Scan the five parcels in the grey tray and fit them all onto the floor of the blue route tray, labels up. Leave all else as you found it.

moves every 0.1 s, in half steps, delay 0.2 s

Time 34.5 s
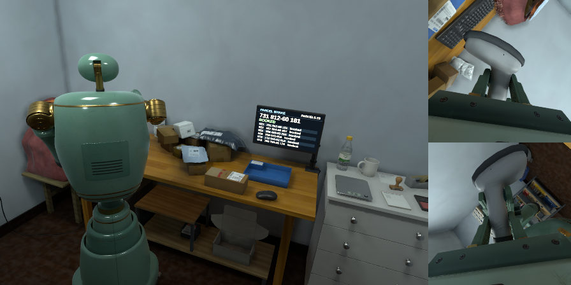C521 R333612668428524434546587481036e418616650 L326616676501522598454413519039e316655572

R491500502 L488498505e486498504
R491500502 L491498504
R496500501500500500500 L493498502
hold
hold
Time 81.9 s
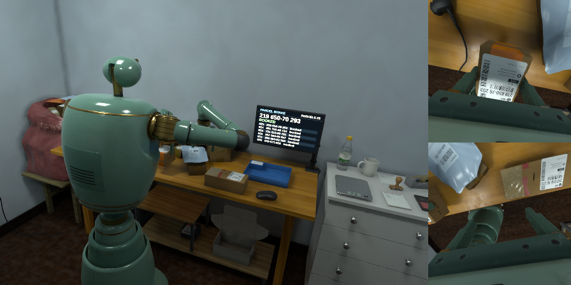C521 R493637587500600501593500463103e533600529 L437662619499600500593501463080e366620627

L499532498e497524486
L500512500
hold
hold
hold
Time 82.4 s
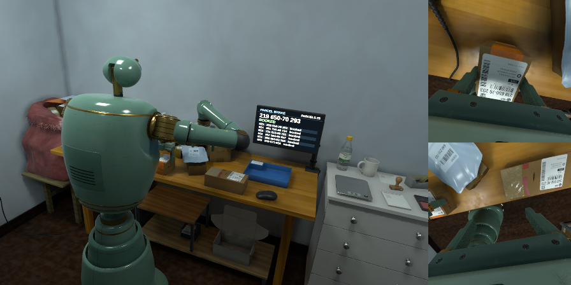C521 R493637587500600501593500463103e533600529 L437674619500600500593500463080e365629622

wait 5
L499502498
L499506498
L499508498
L500508500
L500498500
L499498498
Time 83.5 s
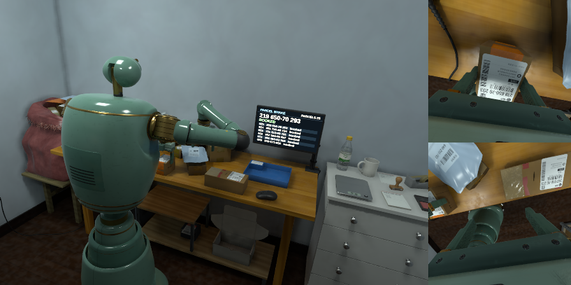C521 R493637587500600501593500463103e533600529 L437675619500600499593500463080e365629622

hold
hold
hold
hold
L500500500500500500515
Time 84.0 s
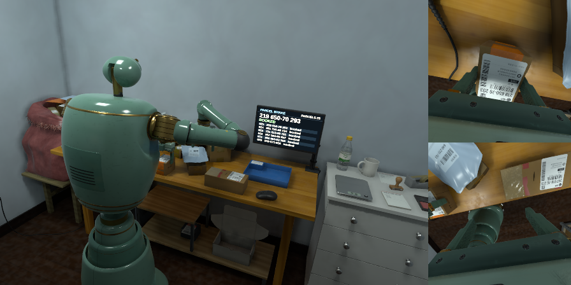C521 R493637587500600501593500463103e533600529 L437675619500600500593500463080e365629622

hold
hold
hold
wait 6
L499484498
L497462499
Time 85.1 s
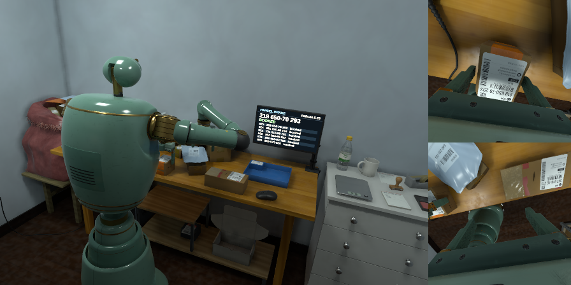C521 R493637587500600501593500463103e533600529 L437675619500600500593500463095e365629622

L496432500
L488412504
L458418511e468442537
L423440518e432458534
L403456522498498501500e409470530
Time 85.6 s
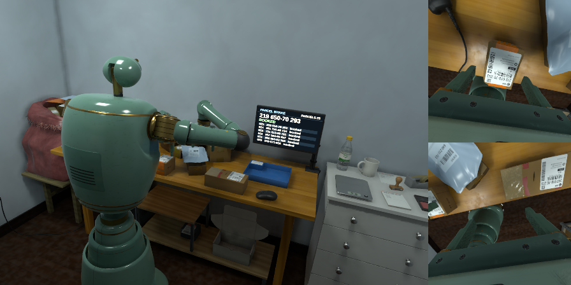C521 R493637587500600501593500463103e533600529 L435660619500600500593500463095e364620628

L398466525e400474521
L396470526e396474512
L394470527e395474503
L393470525e394474497
L393470525e394472488
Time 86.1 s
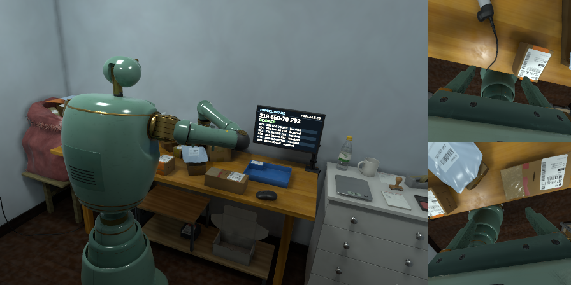C521 R493637587500600501593500463103e533600528 L409649626501600500593499464095e341612634

L394468527e394472479
L394468527e398472470
L396472526e402474464
L401474523e411474459
L423480518
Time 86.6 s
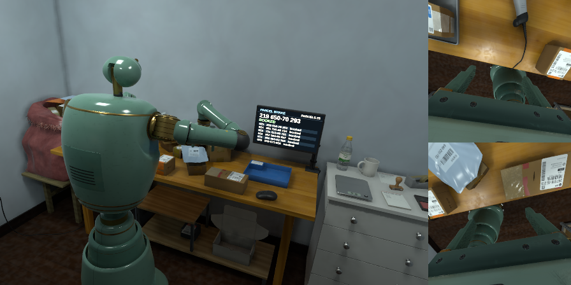C521 R493637587500600501593500463103e533600528 L381641632501600500593499464095e313605629

L450486513
L476492506
hold
hold
hold
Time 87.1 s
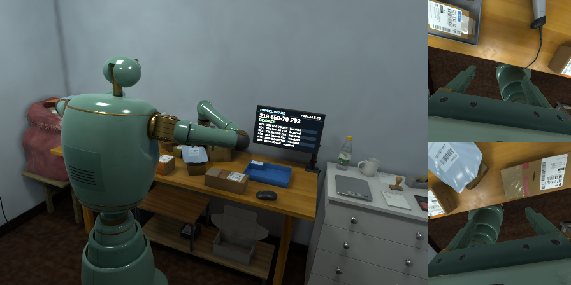C521 R493637587500600501593500463103e533600528 L367637636500600500593500464095e298600622

B500502500
B500506500
B501512500
L496500500 B501520500
B501527500
B502533500
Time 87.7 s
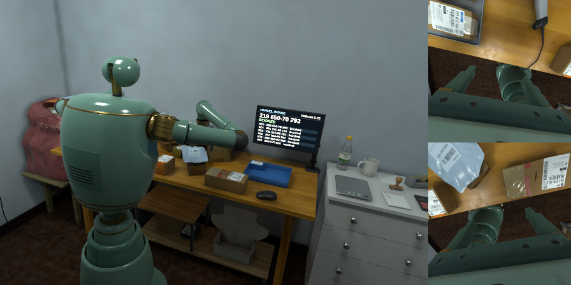C521 R491637587500600501593500463103e530600530 L365637637500600500593500464095e296600623

B502538500
B502544500
B502549501
B502553501
B503557500
